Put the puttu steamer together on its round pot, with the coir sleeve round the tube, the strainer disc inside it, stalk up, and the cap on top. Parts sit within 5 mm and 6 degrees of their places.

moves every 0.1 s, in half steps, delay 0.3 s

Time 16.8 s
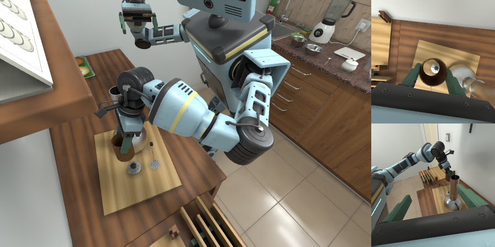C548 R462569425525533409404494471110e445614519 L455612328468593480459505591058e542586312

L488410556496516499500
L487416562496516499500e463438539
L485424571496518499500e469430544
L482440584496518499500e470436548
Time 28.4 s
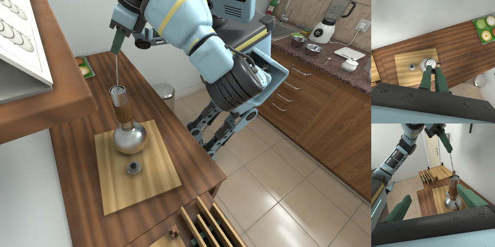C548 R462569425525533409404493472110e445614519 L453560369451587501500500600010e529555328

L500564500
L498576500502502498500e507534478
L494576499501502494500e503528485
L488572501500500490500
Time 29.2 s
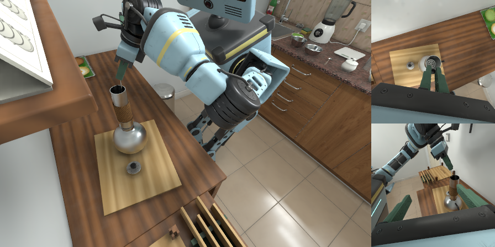C548 R462569425525533409404493472110e445614519 L451583369456590500501500600010e530565323

L490544500501500494500
L498536500
L500530502502500500500
L500516502500500500510
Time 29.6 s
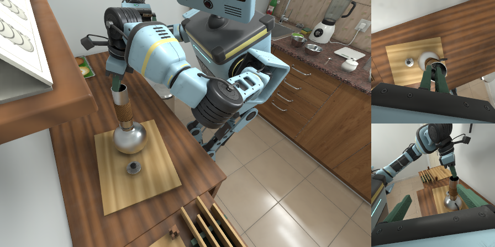C548 R462569425525533409404493472110e445614519 L446594369468595500501500600010e522569327

L500508502500500500505
hold
hold
hold
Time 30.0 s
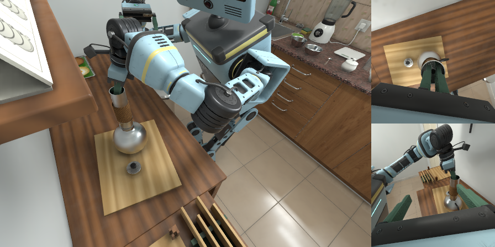C548 R462569425525533409404493472110e445614519 L446599369469595500501500600015e522572326

hold
hold
L500496500
L502480500
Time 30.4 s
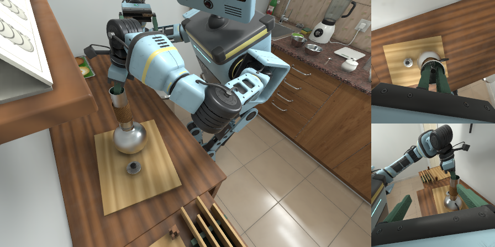C548 R462569425525533409404493472110e445614519 L446599369469595500501500600015e522572326

L506462499e503476505
L511460494e512476499
L517470486500500500511
L530490467500498500500
L540508448500496500521
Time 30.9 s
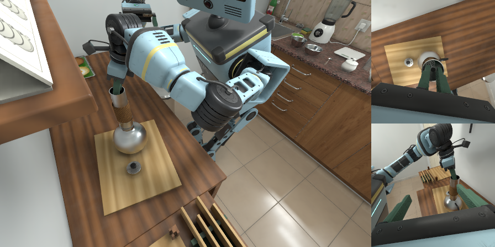C548 R462569425525533409404493472110e445614519 L446595369469595500501500600015e522569326

L538534438500496502500
L529556438498496502511
L519574445498496502500e546538467
L508586453500496502500e541538473
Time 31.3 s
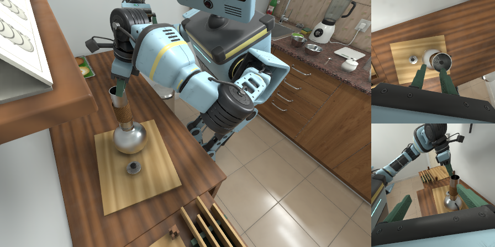C548 R462569425525533409404493472110e445614519 L453592362468595500499500600037e529569321

L500590461500496500500
L497592466500496500500
L495592468500496502500
L495594468498496502500
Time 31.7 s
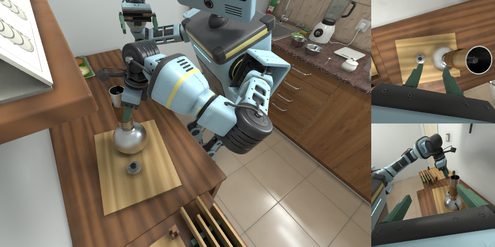C548 R462569425525533409404493472110e445614519 L457608350467594499496500600048e540578314

L494594471
L494592473500498502500e511532495
L494592475500496502500e508528498
L495586477
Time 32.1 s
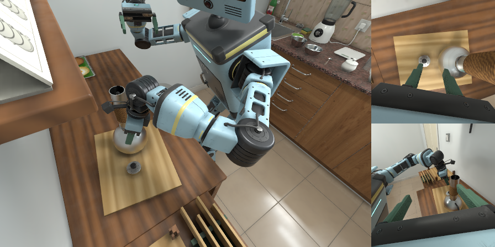C548 R462569425525533409404493472110e445614519 L456629342466594497493501600048e544588311

L497574484
L498556490
L499526496
L500508500
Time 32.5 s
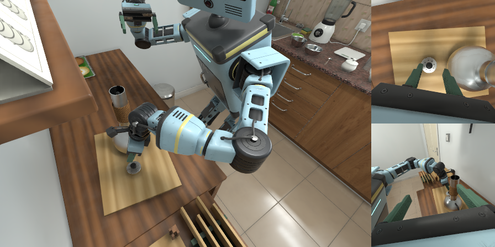C548 R462569425525533409404493472110e445614519 L455649336465594496492501600048e546595311

hold
L500500500
L500504500
L500518500
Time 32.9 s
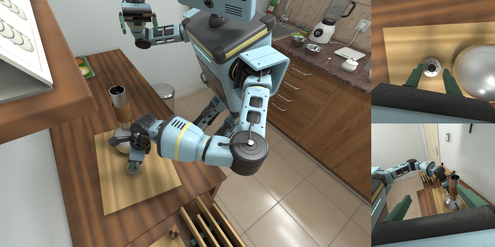C548 R462569425525533409404493472110e445614519 L454657335465594496492501600048e546598311

L500532500
L500538500
L500536500
L500528500
L500518500500500500462
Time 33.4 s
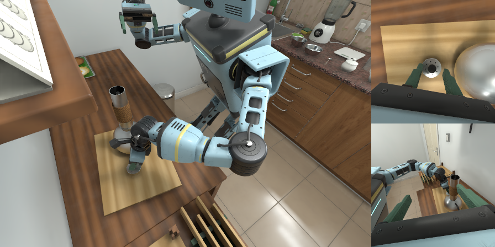C548 R462569425525533409404493472110e445614519 L454660335465594496492501600048e546600311

L500510502
L500506502
L500502500
hold
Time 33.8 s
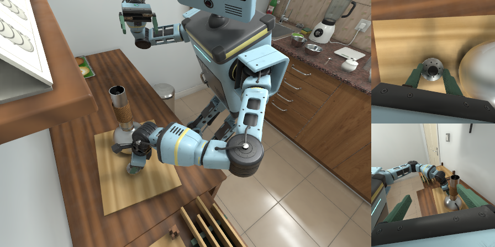C548 R462569425525533409404493472110e445614519 L454667335465594496492501600047e545603311

hold
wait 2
L500478500
L500454502498498500500
L501428506e499468496
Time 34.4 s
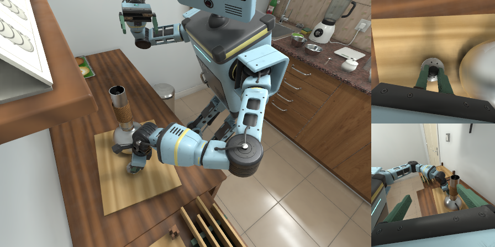C548 R462569425525533409404493472110e445614519 L454667335465594496492501600022e545603311

L504412509498498498500e499458496
L506402511
L505400511498498498500
L503400512496498499500
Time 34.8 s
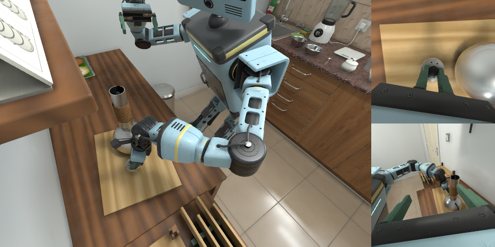C548 R462569425525533409404493471110e445614519 L455655336465594495490502600022e545597311

L503400514496498499500
L503400516496498499500e485454507
L503400516496498499500e484450510
L502400518496498499500e480452513
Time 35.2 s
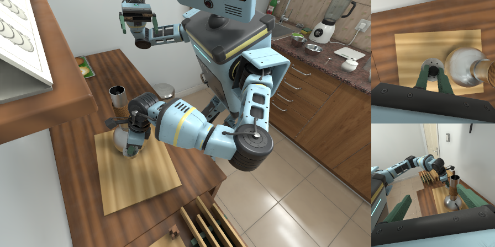C548 R462569425525533409404493471110e445614519 L456636338466594493489504599022e545590311

L500400520496498499500
L499404523496496499500
L496406529496496499500
L489408541494498499500
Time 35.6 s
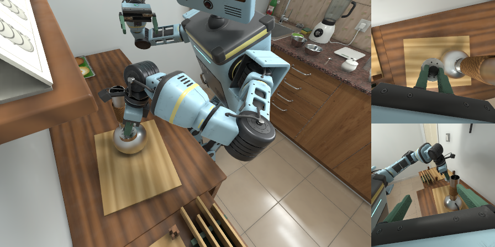C548 R462569425525533409404493471110e445614519 L456613342466594489487507599022e541580313

L483418551494498499500e458446540
L475440563494496499500e451450548
L469462572e446460553
L466486571496500501500
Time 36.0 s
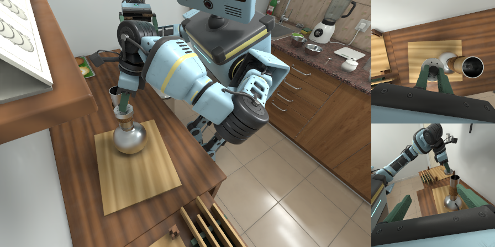C548 R462569425525533409404493471110e445614519 L455590350467593484485511598022e531567321

L469504562496500501500
L479516544
L487520525
L494514511
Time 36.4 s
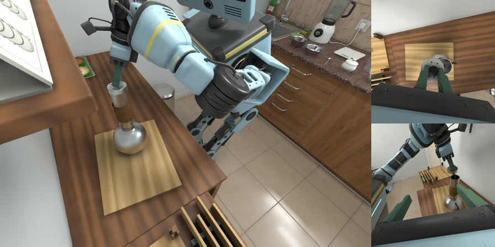C548 R462569425525533409404493471110e445614519 L449583364468593481484514598022e523561330

hold
hold
hold
L502502500
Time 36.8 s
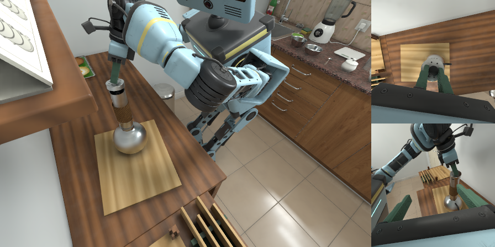C548 R462569425525533409404493471110e445614519 L446586371468593480483515597022e518562333

L502506500
L502510498
L502510498
L501508496
L501508494
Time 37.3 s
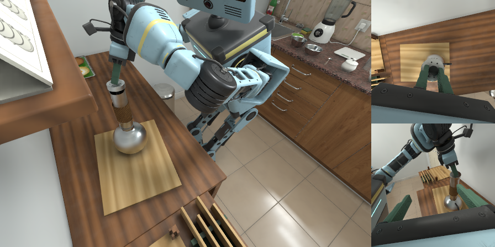C548 R462569425525533409404493472110e445614519 L446587371468593480483515597022e518562333

L501508494
L501506496502500500500
L502506498506500501500
L500506498513500503500
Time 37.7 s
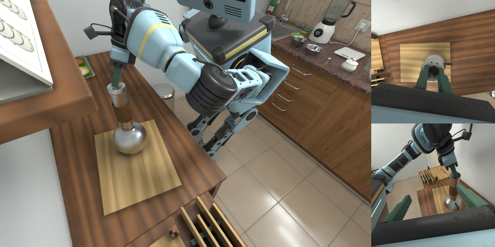C548 R462569425525533409404493472110e445614519 L446589369468593480483515597022e519564332

L500508498517500502500
L502508498517500502500
L500508498513500501500
L500508500
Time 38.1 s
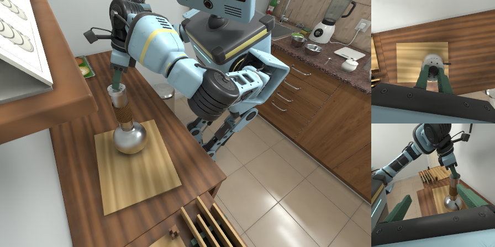C548 R462569425525533409404493472110e445614519 L446591369467593486483508598022e520565330

L500508502
L500508500
L500510500
L500500500
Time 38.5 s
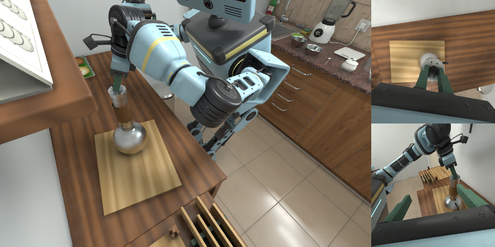C548 R462569425525533409404493472110e445614519 L446592369466594493483501599022e521568327

hold
hold
hold
hold
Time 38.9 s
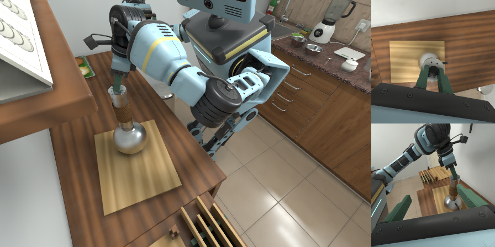C548 R462569425525533409404493472110e445614519 L446592369466594493483501599022e521569327

hold
L500500500500500500520
hold
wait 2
L502492500
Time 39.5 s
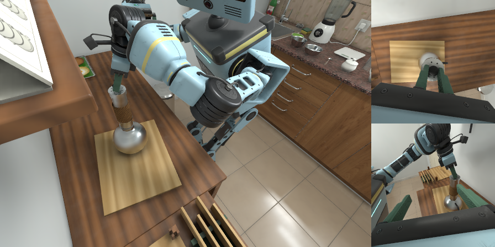C548 R462569425525533409404493472110e445614519 L446592369466594493483501599029e521569327

L511472502
L526456505
L551450509
L576456512
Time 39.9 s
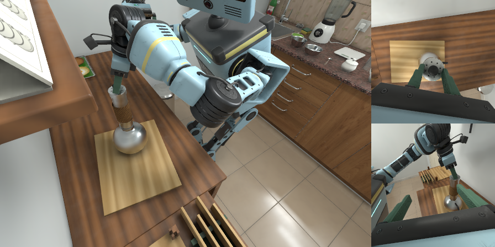C548 R462569425525533409404493472110e445614519 L446592369466594493483501599042e521568327

L591466513e546478478
L591478513e555468480
L577488514e551472483
L554494511e532486489
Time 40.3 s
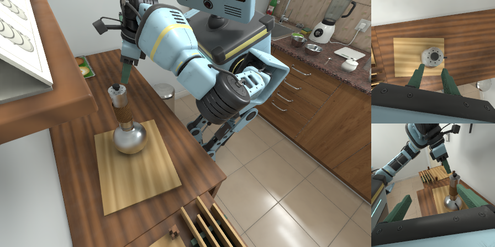C548 R462569425525533409404493471110e445614519 L457582371465594493483501599042e526564326

L526500505
hold
hold
hold
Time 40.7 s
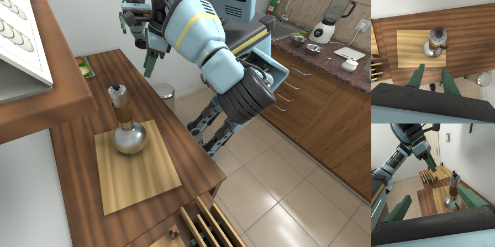C548 R462569425525533409404493471110e445614519 L474578374465593493483501599042e536559322

hold
hold
hold
hold
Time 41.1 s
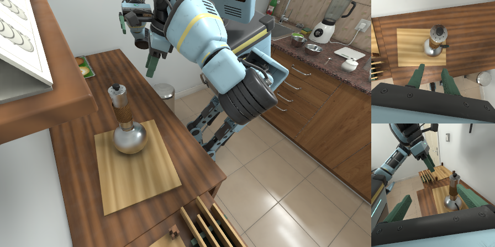C548 R462569425525533409404493472110e445614519 L474578374466594494483501599042e536559322

hold
hold
hold
hold
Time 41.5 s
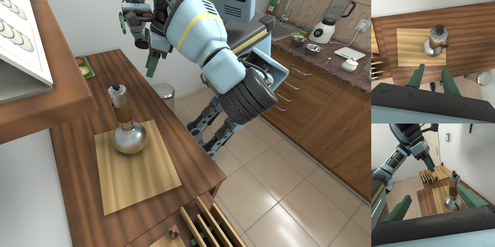C548 R462569425525533409404493472110e445614519 L474579374466594494483501599042e536559322

hold
hold
hold
hold
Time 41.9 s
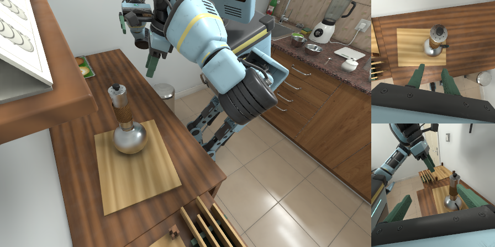C548 R462569425525533409404493472110e445614519 L474579374466594494483501599042e536559322

done
